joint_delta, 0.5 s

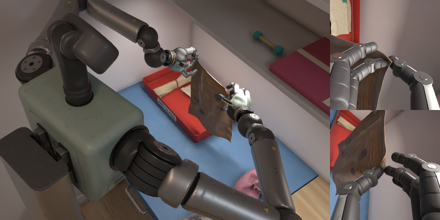R joints 46 63 -58 120 -20 -9 102, 600 -106 389, 62 71 -34, 58 -11 81, 0, tips 0 -11 145, 23 19 146, 0 7 145, -23 20 146. L joints 104 37 -112 119 -52 -52 -25, 651 115 393, 85 -9 -53, 52 -5 85, 0, tips 0 12 145, 23 -21 147, 0 -3 139, -23 -32 147. Torso joints 892. Base. Camera -283 -606 1349, 50 47 -73, 69 -73 1

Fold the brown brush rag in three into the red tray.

R511480499483490501492499t500504499i500500500m500493497r500500500 L501507499490503504491500t500495498i500500500m500507496r500499501 B500500500
